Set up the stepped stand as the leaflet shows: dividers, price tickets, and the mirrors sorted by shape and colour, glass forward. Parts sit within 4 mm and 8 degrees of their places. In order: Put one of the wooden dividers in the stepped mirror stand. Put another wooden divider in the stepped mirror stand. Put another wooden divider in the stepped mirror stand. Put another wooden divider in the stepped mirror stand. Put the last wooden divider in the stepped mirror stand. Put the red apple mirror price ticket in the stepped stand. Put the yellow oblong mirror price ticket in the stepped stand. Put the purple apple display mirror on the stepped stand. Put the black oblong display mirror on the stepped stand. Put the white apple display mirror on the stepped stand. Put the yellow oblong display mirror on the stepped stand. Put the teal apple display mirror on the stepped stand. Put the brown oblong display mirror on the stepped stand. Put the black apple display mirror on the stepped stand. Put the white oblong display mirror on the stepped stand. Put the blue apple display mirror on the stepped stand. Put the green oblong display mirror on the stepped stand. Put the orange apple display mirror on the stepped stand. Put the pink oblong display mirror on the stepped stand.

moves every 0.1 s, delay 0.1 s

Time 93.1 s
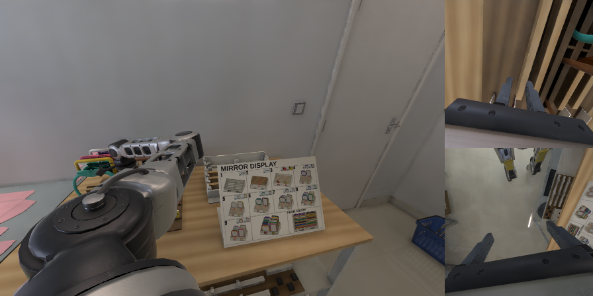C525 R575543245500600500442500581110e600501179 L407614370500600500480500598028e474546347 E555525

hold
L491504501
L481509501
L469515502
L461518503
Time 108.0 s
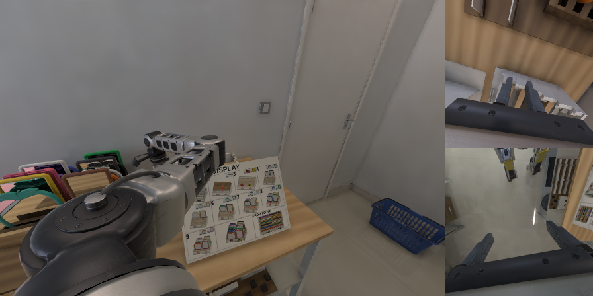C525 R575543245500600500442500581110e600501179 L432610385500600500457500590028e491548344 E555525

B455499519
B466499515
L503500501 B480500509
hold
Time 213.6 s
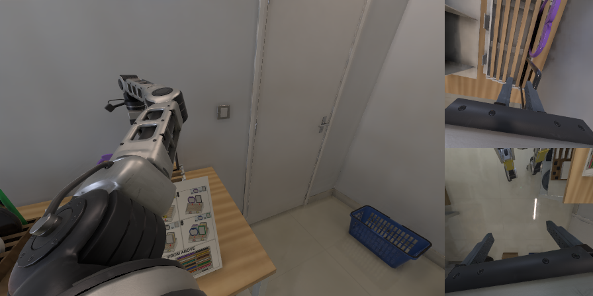C525 R575543245500600500442500581110e600502179 L415560396498600504462496593026e465517344 E555525

hold
B499500499
L500500500500500499500 B491500493
B478500481
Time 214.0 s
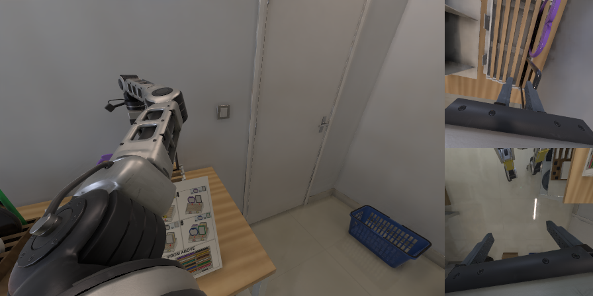C525 R575543245500600500442500581110e600502179 L415560396498600503463496593026e465517344 E555525

B464501468
R498499497 L499499498 B452502457
B443503450
B440503448
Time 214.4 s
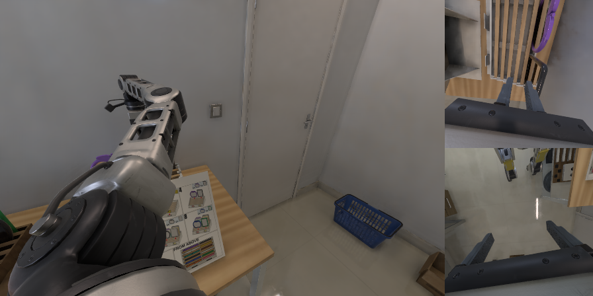C525 R575543245500600500442500581110e603502183 L415560397499600503463496593026e465517345 E555525

L500500500 B443502450
B449502455
B459502463
L500501501 B473501475
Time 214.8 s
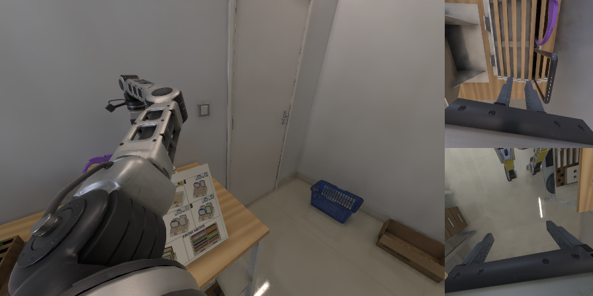C525 R575543245500600500442500581110e603502182 L415560397499600504463496593026e466517345 E555525

L499501501 B488500490
R502501502 L500501501 B491500507
B481500525
R497499500 L497500499 B464499541
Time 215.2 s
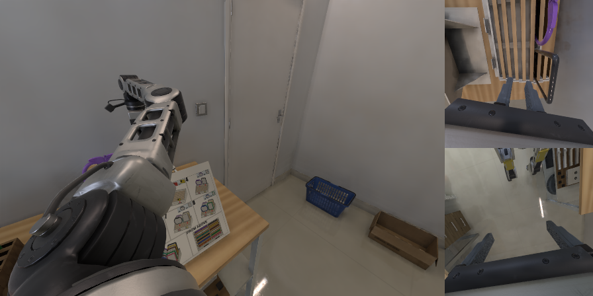C525 R575544245500600500442500581110e599502178 L414560396498600503463496593026e466517344 E555525

L493500496 B451498554
R497498499 B444497560
R500500500 B444497560
B451497553
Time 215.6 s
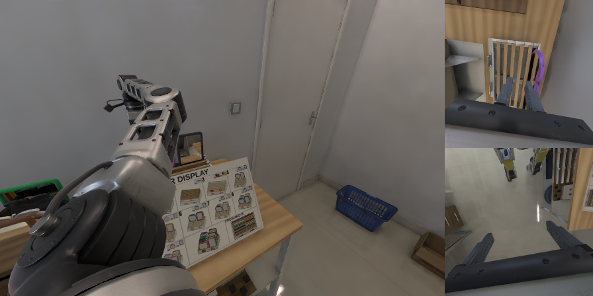C525 R575543245500600500442500581110e602501178 L414560396499600503462497593026e470517346 E555525

B463498541
B479499524
L504499502
R504501501 L505500503
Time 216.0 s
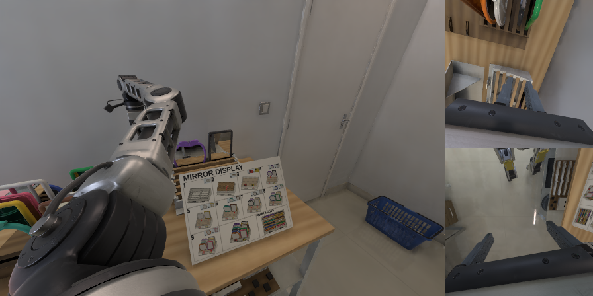C525 R575543245500600500442500581110e601502179 L415560396499600504463496593026e466517344 E555525

hold
hold
hold
hold
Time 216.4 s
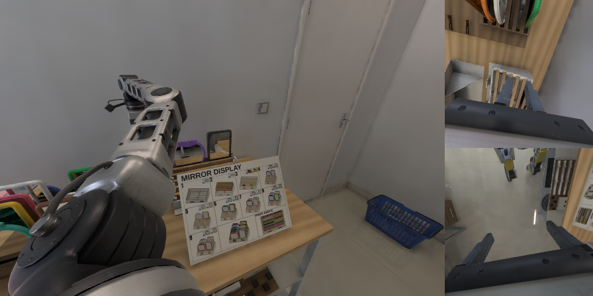C525 R575543245500600500442500581110e600502179 L415560397499600503463496593026e465517344 E555525

hold
hold
hold
L493503492
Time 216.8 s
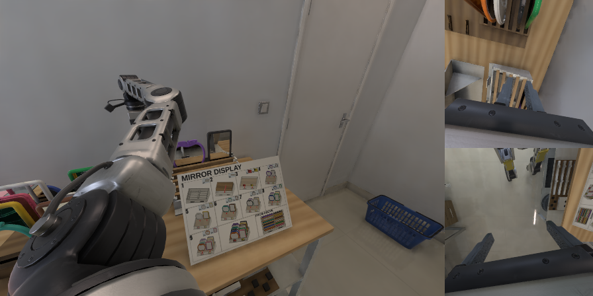C525 R575543245500600500442500581110e600502179 L415560397499600503463496593026e465517344 E555525

L484506483
L475510473499500500500
L468512466
L465514462
